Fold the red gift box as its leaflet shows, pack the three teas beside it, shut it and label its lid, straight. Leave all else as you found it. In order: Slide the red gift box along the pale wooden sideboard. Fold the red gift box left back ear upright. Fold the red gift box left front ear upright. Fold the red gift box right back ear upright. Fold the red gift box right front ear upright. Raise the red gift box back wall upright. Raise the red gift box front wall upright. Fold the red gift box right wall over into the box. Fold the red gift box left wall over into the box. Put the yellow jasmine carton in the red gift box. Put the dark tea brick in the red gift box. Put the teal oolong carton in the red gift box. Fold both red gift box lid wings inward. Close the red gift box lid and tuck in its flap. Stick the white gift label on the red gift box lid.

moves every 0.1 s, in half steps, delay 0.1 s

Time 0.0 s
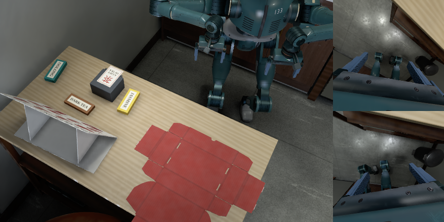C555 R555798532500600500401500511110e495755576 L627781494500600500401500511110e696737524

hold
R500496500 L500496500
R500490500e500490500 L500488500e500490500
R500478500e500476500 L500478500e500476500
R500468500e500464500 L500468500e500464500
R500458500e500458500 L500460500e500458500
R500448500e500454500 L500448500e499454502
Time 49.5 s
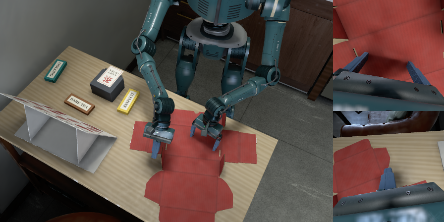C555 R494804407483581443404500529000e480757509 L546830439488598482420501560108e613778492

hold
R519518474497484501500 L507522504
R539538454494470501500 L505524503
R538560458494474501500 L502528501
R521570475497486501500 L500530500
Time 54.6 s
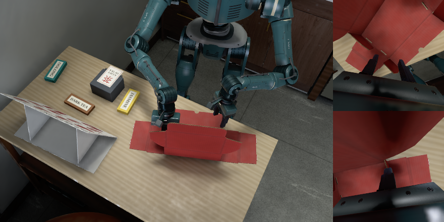C555 R503811431496594466401500512000e472762516 L564804453494600495477504597056e632770486

L540514537508562488500e544476495
L531526529505548492500
L517540513503528495500
L506546499
L499528483
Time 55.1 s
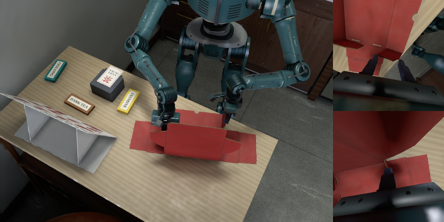C555 R503811431496594466401500512000e472762516 L571810459500600500513500599056e639767486

L496504473
L495494463
L492496460
L494502458
L495506456
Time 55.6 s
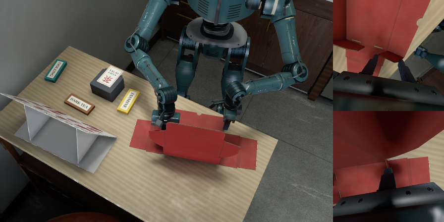C555 R503811431496594466401500512000e472762516 L570811452500600501513499599056e636766484

L495508456
L494512454
L495516452
L495518456
L494516461
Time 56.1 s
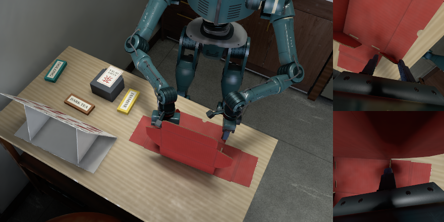C555 R503811431496594466401500512000e472762516 L568813439500600501513499599056e630763481

L494520465
L498522477
L499520490
hold
hold
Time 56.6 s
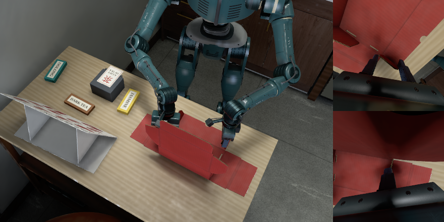C555 R503811431496594466401500512000e472762516 L568817435500600501513499599056e627763480

hold
hold
hold
L499500502
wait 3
L498468499500500500540
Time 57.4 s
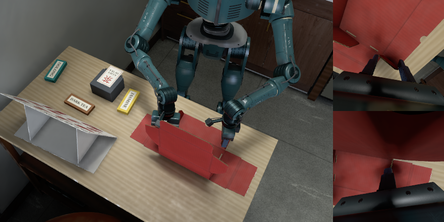C555 R503811431496594466401500512000e473762516 L568817435500600500513500599056e627763480

L501440498500502500500
L505446496500510500500
L508476498500518500500
L509490496500524500500
L512492496500526500500
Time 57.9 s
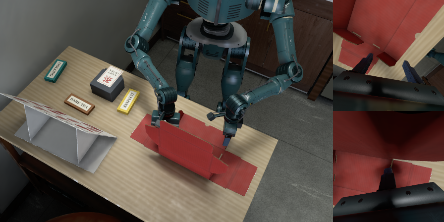C555 R503811431496594466401500512000e473762516 L569808435500600500520500598088e628760479

L511498498500528500500
L511502498500528500500
L512506496500528500500
L512510496500528500500
L508528498500518500500
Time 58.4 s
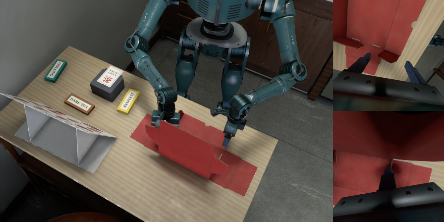C555 R503811431496594466401500512000e473762516 L572807434500600501545500589096e632759478

L504544500
L505546510
L508536521500496500500
L506520539500488500500
L500508552500480500500
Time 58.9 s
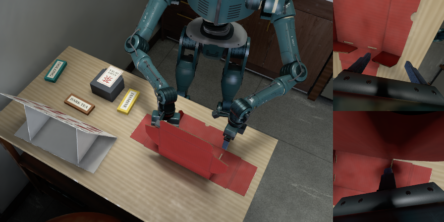C555 R503811431496594466401500512000e473762516 L574816437500600501549500587096e635763482

L495504561501476498500
L493502560501476498500
L488500559502476501500
L486500560502474501500
L482502558503474499500
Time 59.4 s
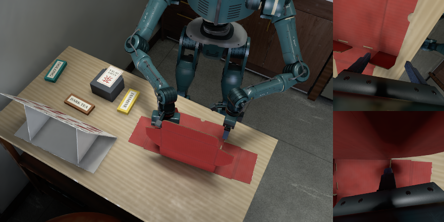C555 R503811431496594466401500512000e473762516 L572817452499600500529500596096e639768487

L481498552503478499496
L486478526500486500500
L493458496500494500474
L496446481e494474475
L497448482e497466472
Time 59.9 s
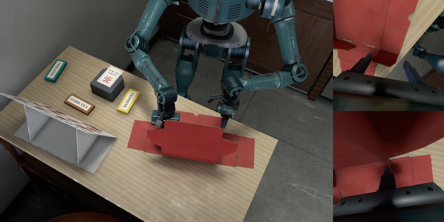C555 R503811431496594466401500512000e472762516 L569811459500600500515500599079e637768486

L499466490e500476481
hold
L500500500
L501500498500500500486
hold
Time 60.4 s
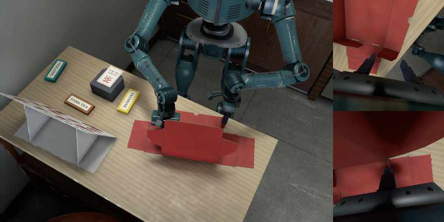C555 R503811431496594466401500512000e472762516 L569805458500600500516500599070e637765483

hold
hold
hold
hold
R498510499 L500502507500502500460
R497514498 L503504514500502500460
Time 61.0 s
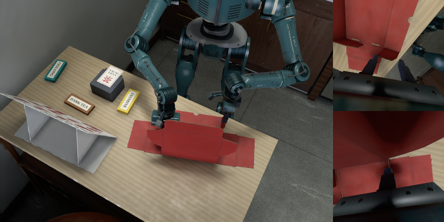C555 R503811431496594466401500512000e472762516 L569805458500600500516500599056e637765483

R497518498 L506506520500502500460
R497520498 L507506519500502500468
L504508517
R495520497 L502510511
L501516506
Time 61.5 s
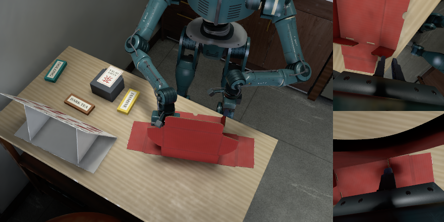C555 R503812431496594466401500512000e473763516 L570807463500600500517500598014e640766485

L502520501
L499520494
L497514486
L493508477
L495508471
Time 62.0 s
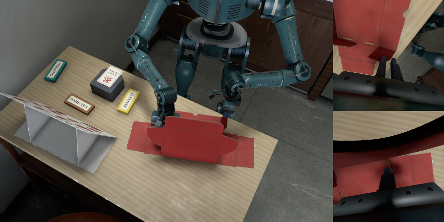C555 R503812431496594466401500512000e473763516 L570810462500600500517500599014e640767486

L495502478
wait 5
L499502497
hold
hold
L500488500
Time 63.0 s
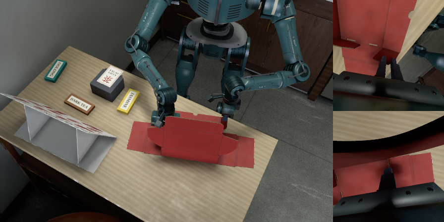C555 R503812431496594466401500512000e473763516 L569810459500600500517500598014e638767485

L502478504
L506484516
L509498527501498498500
L506506520
hold
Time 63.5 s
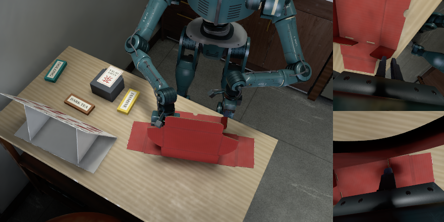C555 R503812431496594466401500512000e473763516 L571808463500600500516500599014e640767486

L498502499502500501500
hold
hold
L506504494
L512508489
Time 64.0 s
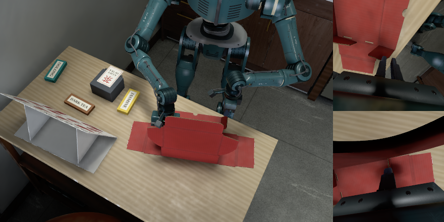C555 R503812431496594466401500512000e473763516 L571808463500600500516500599014e640767486

L511512490
L503512495
L499512497
L496514495
L488514492
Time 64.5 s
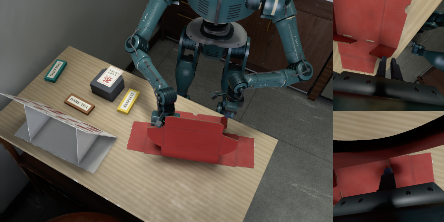C555 R503812431496594466401500512000e473763516 L573810462500600500516500599013e642767487

L480512487
L477510481
L479512477
L487516483
hold
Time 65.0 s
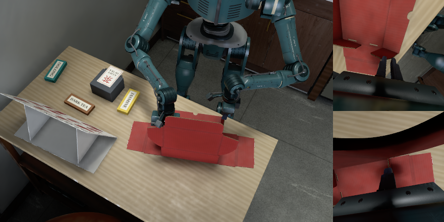C555 R503812431496594465401500512000e473763516 L568808458500600500517500599013e637766484

hold
hold
L497518482
L494518465
L494520458
L494524461
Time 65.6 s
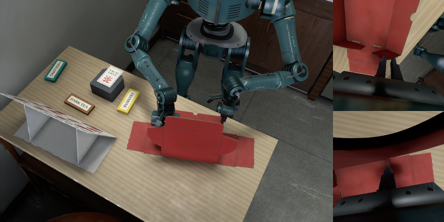C555 R503812431496594465401500512000e473763516 L567808454500600499517501599013e635765483

L495528463
L495530466
L496528469
L497524475501500498513
L497520475501500498500
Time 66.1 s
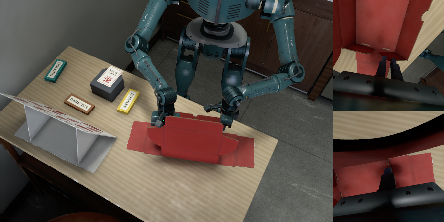C555 R503812431496594466401500512000e473763516 L566810444499600500516500599014e630763481

L496518476501500498526
L498520477
L498520477500500500520
L498520477
L498522477500500500508
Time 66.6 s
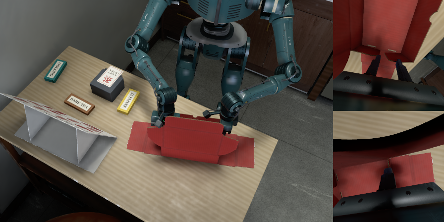C555 R503812431496594466401500512000e473763516 L565811439499600500516500599048e627762479

L498522477
L497524479498500499500
L496526476
L496528476
L499528483
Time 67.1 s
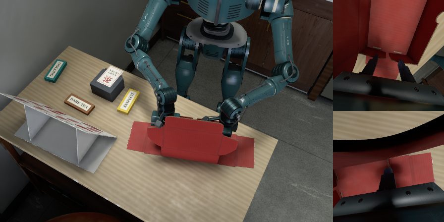C555 R503812431496594466401500512000e473763516 L564813432499600501516499599055e622760478

L500524493
L501522498
L501522498
hold
hold
R481492504503502499500
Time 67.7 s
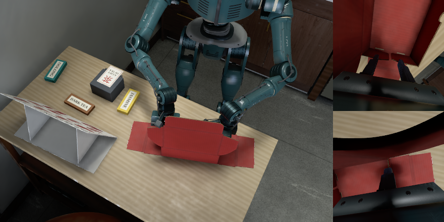C555 R503812431496594465401500512000e473763516 L563814431499600500516500599054e622760478

R460474510506504499500
R431474515506508499500
R414492523508510498500
R401506529508510498500e447488535
R401506529508510498500
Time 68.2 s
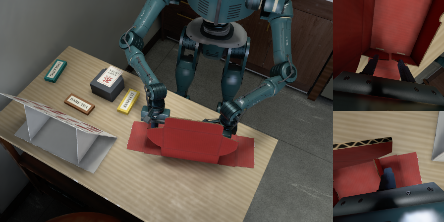C555 R488808436495595470402500518000e463760522 L563814431499600499516501599055e622760478

R406510528508510498500
R416520527508510498500
R423542527508506498500
R433564526508504498500
R451578521507502500500
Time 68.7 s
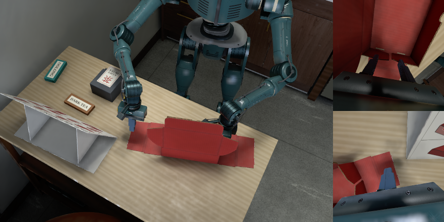C555 R465813444495597477403500525000e455760530 L563814431499600499516501599055e622760478

R473578513
R490564505
R497546501
R499526497
R501514498
